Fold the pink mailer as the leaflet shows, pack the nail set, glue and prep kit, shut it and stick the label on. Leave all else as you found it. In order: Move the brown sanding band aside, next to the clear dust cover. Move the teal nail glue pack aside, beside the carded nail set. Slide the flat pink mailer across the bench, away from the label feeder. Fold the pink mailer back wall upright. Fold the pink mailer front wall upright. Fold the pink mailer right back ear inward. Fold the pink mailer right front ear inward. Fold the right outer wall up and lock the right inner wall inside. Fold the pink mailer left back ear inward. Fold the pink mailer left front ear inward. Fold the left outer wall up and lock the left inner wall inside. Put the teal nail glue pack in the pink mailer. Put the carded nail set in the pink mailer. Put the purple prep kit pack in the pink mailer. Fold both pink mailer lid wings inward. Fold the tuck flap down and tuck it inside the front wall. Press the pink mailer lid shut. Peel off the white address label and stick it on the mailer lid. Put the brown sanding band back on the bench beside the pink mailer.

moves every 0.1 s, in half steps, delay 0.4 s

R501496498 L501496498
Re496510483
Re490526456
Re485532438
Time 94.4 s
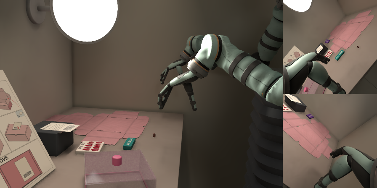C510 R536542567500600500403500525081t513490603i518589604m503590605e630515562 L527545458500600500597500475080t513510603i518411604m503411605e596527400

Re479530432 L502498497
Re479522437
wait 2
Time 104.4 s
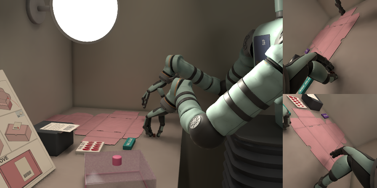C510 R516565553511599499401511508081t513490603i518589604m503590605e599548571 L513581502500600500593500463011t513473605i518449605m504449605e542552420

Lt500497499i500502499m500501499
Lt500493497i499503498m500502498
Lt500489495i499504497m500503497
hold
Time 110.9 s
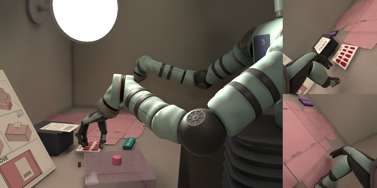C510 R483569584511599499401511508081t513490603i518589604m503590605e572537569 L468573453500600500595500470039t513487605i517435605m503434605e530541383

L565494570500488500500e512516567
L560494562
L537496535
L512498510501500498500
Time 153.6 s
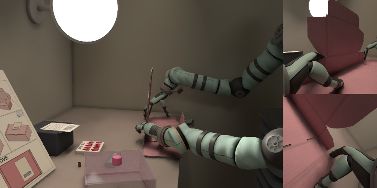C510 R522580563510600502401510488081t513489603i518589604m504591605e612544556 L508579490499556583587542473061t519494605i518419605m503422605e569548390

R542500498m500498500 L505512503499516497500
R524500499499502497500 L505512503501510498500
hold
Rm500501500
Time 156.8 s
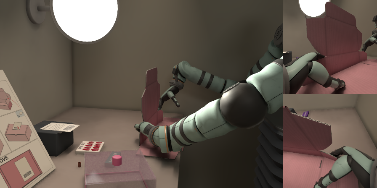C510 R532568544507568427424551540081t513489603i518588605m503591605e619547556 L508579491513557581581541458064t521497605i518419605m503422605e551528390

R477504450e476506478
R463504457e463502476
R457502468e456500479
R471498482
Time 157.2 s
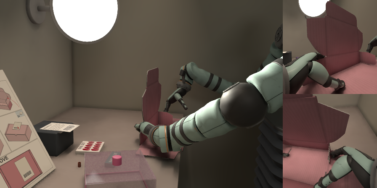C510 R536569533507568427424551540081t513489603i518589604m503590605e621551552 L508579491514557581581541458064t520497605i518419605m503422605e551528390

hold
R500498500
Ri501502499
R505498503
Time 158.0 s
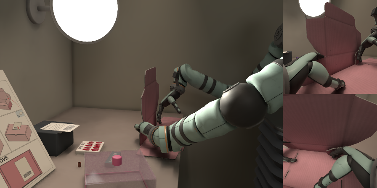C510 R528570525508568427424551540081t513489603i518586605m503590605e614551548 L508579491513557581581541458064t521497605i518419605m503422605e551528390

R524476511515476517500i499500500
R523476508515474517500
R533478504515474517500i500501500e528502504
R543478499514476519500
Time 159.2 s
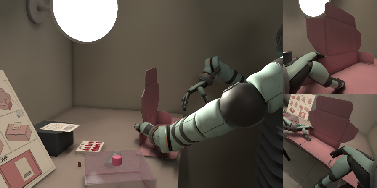C510 R561560530507587452402514510081t513489603i518589604m503590605e647552552 L508579491513557581581541458064t521497605i518419605m503422605e551528390

R500548538e504508483
R467530533e467508503
R451512525e450506515
R448500519e447504520
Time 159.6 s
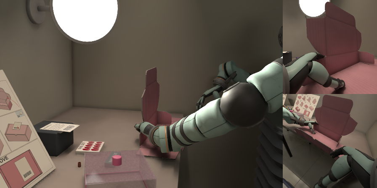C510 R575569535507588452401513509081t513489603i518589604m503590605e662553544 L508579491513557581581541458063t520496605i518419605m503422605e551528390

R446494511e444502517
R443492499e445502512
R449494484e448504503
R453496473e455508493
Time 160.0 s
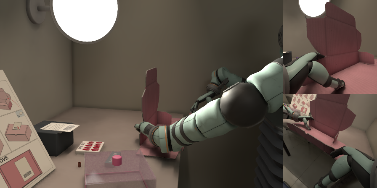C510 R567573541508587452401514509081t513489603i518589604m504589606e656554546 L508579491513557581581541458063t520497605i518419605m503422605e551528390

R464498460e465510485
R476500449i501503499e478512479
R492502445e491514473
R504504446e504514472
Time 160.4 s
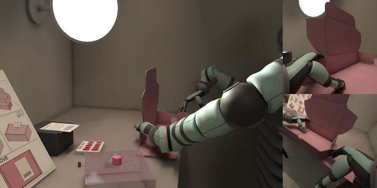C510 R555572539508588452401514509081t513489603i517587605m504589605e644554548 L508579491513557581581541458063t521497605i518419605m503422605e551528390

R517504447e517512470
R524504451e523510472
R517502470e515506484
Re503502495
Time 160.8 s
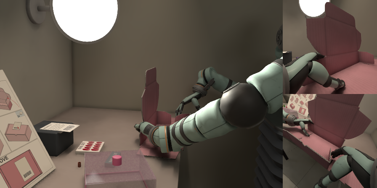C510 R551573527508588453401514509081t513489603i518590604m504589605e639558542 L508579491513557581581541458064t521497605i518419605m503422605e551529390

Ri500499500
hold
R498498506
R486496536500498500500i500499501
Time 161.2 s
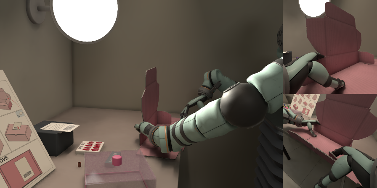C510 R555574520507588453401513509081t513489603i518591604m504589605e643559538 L508579491513557581581541458063t521497605i518419605m503422605e551528390

R478494569500496500500t500502501i500494502m500498500
R490492579i500497502e489482540
R507490571498502503500e507488526
R512490548491506513500e525500497
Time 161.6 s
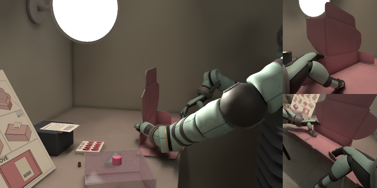C510 R553574524508588453401514509081t513489603i518590604m504589605e641558541 L508579491513557581581541458063t521496605i518419605m503422605e551528390

R509492530485512524500
R505494518480514528500
R502496511480514528500
R502496508480514528500
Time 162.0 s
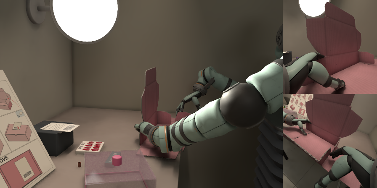C510 R553572538506587451401511509081t513491604i518586605m504588605e641556547 L508579491513557581581541458064t521497605i518419605m503422605e551528390

R503500507480516528500m500499500
R508506505481514530500
R516512505481512530500t500501500e531506458
R522518507482514529500e542498475
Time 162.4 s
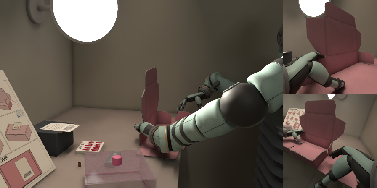C510 R553571541480576438402490520081t513491604i518585606m504588605e649559536 L508579491513557581581541458063t521497605i518419605m503422605e551528390

R527524506482514529500e543496478
R528526504481512530500e534496477
R528528504481512530500i500501500e522496476
R528530504482512529500e515498476
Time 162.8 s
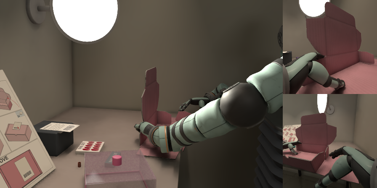C510 R555573543457558431410473533081t513492604i518585606m504587605e656561527 L508579491513557581581541458063t521497605i518419605m503422605e551528390

R528530504482512529500m500499500e502504471
R526528507486518522500
R523526508489526514500
R522528507490532508500
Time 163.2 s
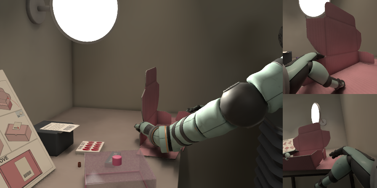C510 R561579544439536429422459546081t513493604i518586605m504587605e662560521 L508579491513557581581541458063t521497605i518419605m503422605e551528390

R521526508493534503500e502498452
R513516506496522502500e508496477
hold
hold
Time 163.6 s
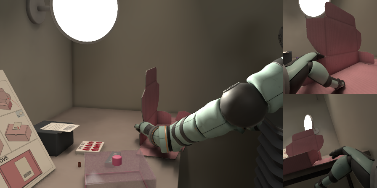C510 R566584545425522438436455562081t513493604i518586605m504586605e660561513 L508579491513557581581541458063t521497605i518419605m503422605e551528390

hold
hold
hold
R497496501
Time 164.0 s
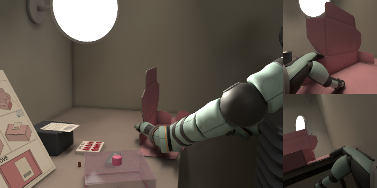C510 R568587547417519447445455571081t513492604i518586605m504586605e661561507 L508579491513557581581541458063t521496605i518419605m503422605e551528390

hold
R499498502
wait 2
R490514501499502497500t500502501i500499500m500499500e494502506
R480528502500506496500i500498500m500498500e488504511
R473522504499506497500t500506501i500499500m500499500e481506511
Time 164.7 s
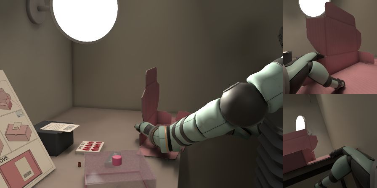C510 R567587547417519447445455570081t513492604i518586605m504586605e661561507 L508579491513557581581541458063t521496605i518419605m503422605e551528390

R468512506t500511501i500496501m500498500
R461504506t500501500i500498500m500499500
R461494509503500499500t500504501i500494501m500497500
R475470510513498506500t500498500i500501500m500499500
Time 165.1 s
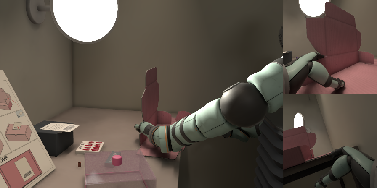C510 R564591547416520450446457572077t513495605i518584605m504585605e658562509 L508579491513557581581541458063t521496605i518419605m503422605e551528390

R486446510523496512500t500508500i500497501m500497500
R487438506527496517500t500515500i500492501m500498500
R482438498526498519500t500496499i500501499m500505500
R479440489523504520500i500505498e496502495
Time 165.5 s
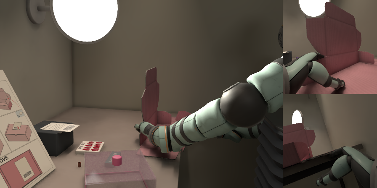C510 R557591549416521450446455571068t513500606i518580606m503581605e653563511 L508579491513557581581541458063t521496605i518419605m503422605e551528390

R479446482521508518500t500494499m500497500e500500496
R480458480524500515500i501499499e493500503
R480470483526492512500e483502515
R480480487527486510500t500507500i500494501m500497500
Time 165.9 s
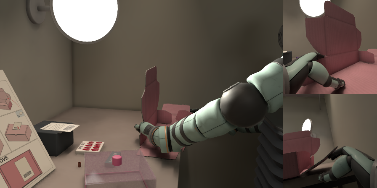C510 R553578549414520453452436560060t513505606i517576607m503580605e651563512 L508579490513556581581541458063t521496605i518419605m503422605e551528390

R480488490530482509500t500520499i500487500m500493499
R480490490531482508500t501524498i500484500m500491499
R480490490530482505500t500493499i501504499m500502500
R482490491530482505500i501511500
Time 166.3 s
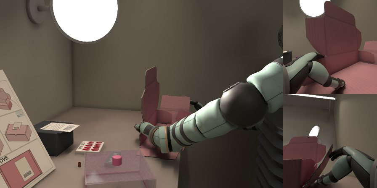C510 R548570545413519454459419543060t513503605i517576605m503576605e649563514 L508579490513556581581541458063t521496605i518419605m503422605e551528390

R483490489531484508500t499483500i501514499
R481490488531484508500i501509499
R480490490530482505500t499500500i501503499m500498500
R480492490531486503500t500502500i501500500m500498500
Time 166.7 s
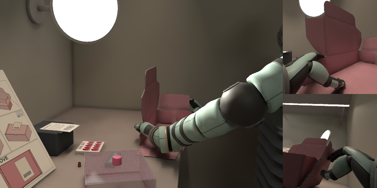C510 R544568543419526448460410517051t513510605i517572606m503574605e644563523 L508579490513557581581541458063t521496605i518419605m503422605e551528390

R483494489531490503500i500497500
R484494488532490502500i500497500
R483496486532492502500i500496500
R483496486532492502500
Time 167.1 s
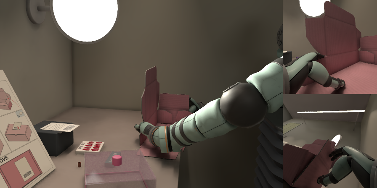C510 R540567540424536446464407490060t512504604i518579605m503574605e639562530 L508579491513557581581541458063t521496605i518419605m503422605e551528390

R483496486532490502500t500502500i500495501m500498500
R484498485531490501500t500506500i500495501
R484498485532488499500t501513500i500491501m500496500
R487500487531486496500t500501500i500499500m500499500
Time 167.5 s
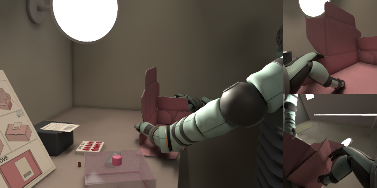C510 R536566538426547451467412465057t513505604i518575605m503574605e636561534 L508579491513557581581541458063t521496605i518419605m503422605e551528390

R489502488529486495500t500496500
R489502488529486495500i501504500
R490502486531486496500t500497500
R488502485531486496500
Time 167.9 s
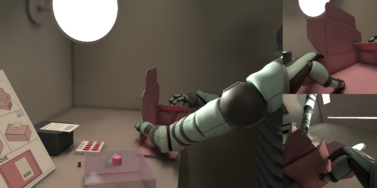C510 R533567535431558457471423443044t513513605i517569605m504571605e633559539 L508579491513557581581541458064t520497605i518419605m503422605e551528390

R490502486527486496500
R495500492517492496500
Ri501499500
R498500499
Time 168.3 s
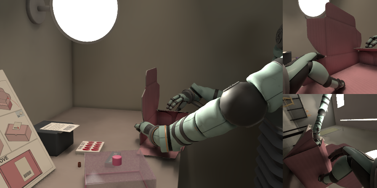C510 R531567533437569464477440424052t513507605i517573605m504571605e629556545 L508579491513557581581541458064t520497605i518419605m503421605e551528390

hold
Ri501498500
R503498499502502497500t500495500i501503500m500505500
R510496499506512487500t500488500i501510500m500511500
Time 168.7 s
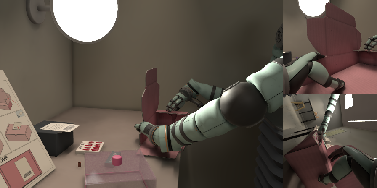C510 R530568532439573467479446419053t513507605i518573605m504571605e628555547 L508579491513557581581541458064t520497605i518419605m503421605e551528390

R516492501508520479500t500486499i501515499m500513500
R517488499508524477500t500491500i501513499
R515488498509524475500i501509498
R514490500510524473500
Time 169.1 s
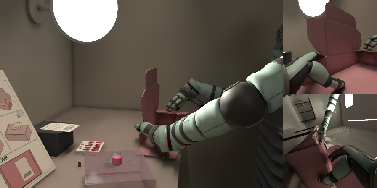C510 R531568532442576471473448419062t513502605i518577605m503576605e630555547 L508579491513557581581541458064t520497605i518419605m503421605e551528390

R514490500510524473500i500501499
R514490497510524473500i500498500
R512492496504524474500i500497501
R510492495493524474500i500496502
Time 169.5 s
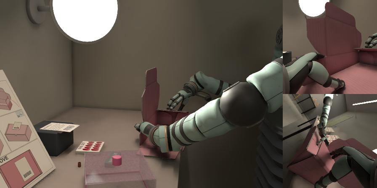C510 R535566533454588487449462423081t513493604i519591603m503585605e635553552 L508579491513557581581541458064t520497605i518419605m503421605e551528390

R510492492486524474500i500495502e488496507
R507492493486524474500i500494502e487496506
R506492490483522475500i500494502
R508494491483522475500
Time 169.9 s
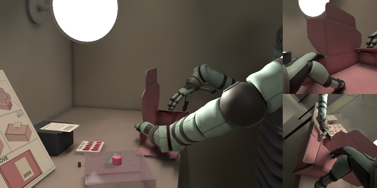C510 R539564533471596496429475434081t513493604i518591603m503586605e635550556 L508579491513557581581541458064t520497605i518419605m503421605e551528390

R508494491485522476500i500496501
R507492493485524476500
R508494491483524475500
R506496490483522475500i500501500
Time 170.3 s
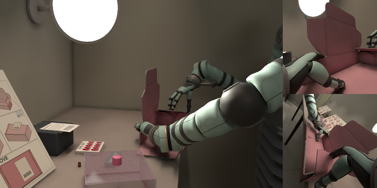C510 R541563531488598487415483451080t513493604i518585605m503586605e633548558 L508579491513557581581541458064t520497605i518419605m503421605e551528390

R505496492486524481500i500503500
R505500489490528494500m500498501e514516483
R506504487494530506500
R506504487496532514500m500497501
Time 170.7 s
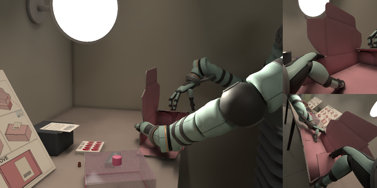C510 R543562528503597476405495469080t513493604i518583606m503587605e630546561 L508579491513557581581541458064t520497605i518419605m503421605e551528390

R506508487497530519500
R505510489499524523500m500497500
R507512493499516528500m500497500
R509514494499506535500m500497500
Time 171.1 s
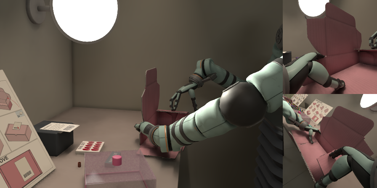C510 R544562526497595470401493488080t513493604i518584606m504587605e633549557 L508579491514557581581541458064t520497605i518419605m503421605e551528390

R504512498499502531500
R493506503
R485502505502500501500m500497501
R481500504m499498501
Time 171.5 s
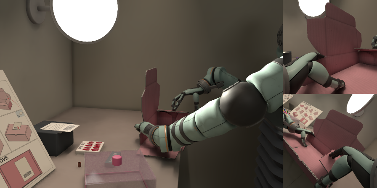C510 R545564524474592470404474504080t513493604i518584606m504586605e644556545 L508579491514557581581541458064t520497605i518419605m503421605e551528390

R481500504500500496500
R481500504m499500500
R482502503501500491500m499501500
R485506502501498479500t499502500e458498514
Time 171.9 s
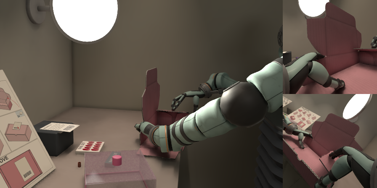C510 R542566525465589471406465504079t513492604i518584606m504583606e648558541 L508579491513557581581541458063t520497605i518419605m503421605e551528390

R488510500499496471500m500502500
R491512499500498467500t499502501
R492512502500502467500m500502500
R493512503499506468500
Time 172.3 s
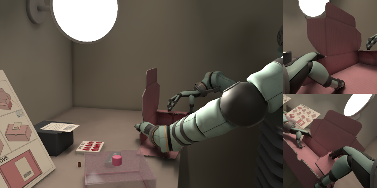C510 R539566525473592471404473504079t513492604i518584606m503584605e641557543 L508579491513557581581541458063t520497605i518419605m503421605e551528390

R495512504499508468500t500503500
R494510506496512469500
R497508505497512475500t500503500
R498504503499506487500
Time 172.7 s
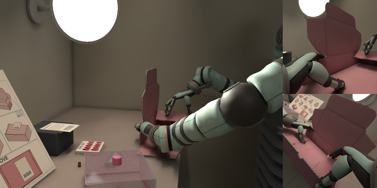C510 R538569526496595470400497505080t513492604i518584606m504586605e631554548 L508579491513557581581541458064t520497605i518419605m503421605e551528390

Rm499499500
hold
hold
R499496502498496485500t500503500m498498500
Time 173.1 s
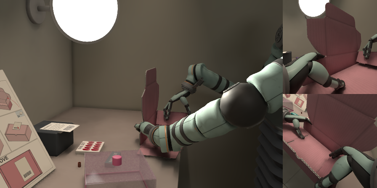C510 R538571526510594468402514512080t513493604i518584606m504587605e624552551 L508579491513557581581541458064t520497605i518419605m503421605e551528390

R500492504495490471500t500504500
R496490510495480475500e454472520
R495492511498470485500m499497500e463476514
R497494512498464489500m499497501e464476515
R497496512496464491500t499503502i500500499m499496501e466478512
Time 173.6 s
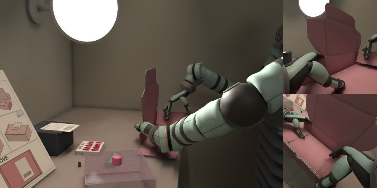C510 R538571526518593467403522509078t513495604i518584606m504587605e619549553 L508579491513557581581541458064t520497605i518419605m503421605e551528390

R495496511503468495500t500500502m499496501e471482508
R495496508509470501500t500498501i500500499m499496500e479488503
R497498505513472509500i500502499
R498500503516474515500t500504500m500499499
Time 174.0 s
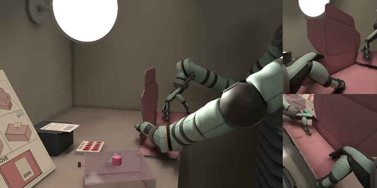C510 R538569529534589470406533489075t513497604i518584606m503586605e613545556 L508579491513557581581541458064t520497605i518419605m503421605e551528390

R501500503519476519500t500512501i500499500m500498500
R501500503519476519500t500517501i500495501m500497500
R498502503520474517500t500508501i500501500m500499501
R499502502520474517500i500502499m499498500
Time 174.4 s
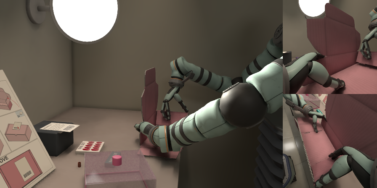C510 R537569531538592487411532467073t513496605i518580607m503582605e609543556 L508579491513557581581541458064t520497605i518419605m503421605e551528390

R499502502520476517500t501501500i500503499
R499502502518476516500t500496500i500503499m499500500e514512490
R501502503517476518500t500488498i500506498m499504500
R501502503519476519500
